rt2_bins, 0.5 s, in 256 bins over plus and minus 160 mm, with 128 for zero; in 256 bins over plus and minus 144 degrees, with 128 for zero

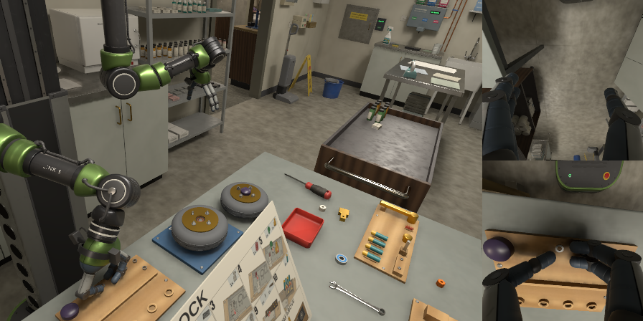R 412 -183 8, 0 0 -100, -10 99 0, 18, tips 0 -18 129, 12 18 131, -12 16 130. L 167 550 193, 4 13 -99, -98 17 -1, 126, tips 0 75 145, 12 -74 147, -12 -74 147. Base. Camera 837 -486 648, -35 79 -50, 88 46 12

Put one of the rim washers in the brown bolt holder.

0 128 128 141 128 128 132 221 128 129 128 128 126 127 128 127 128 128 128 128 128 128 128 0 128 128 128 128 128 128 128 128 128 128 128 128
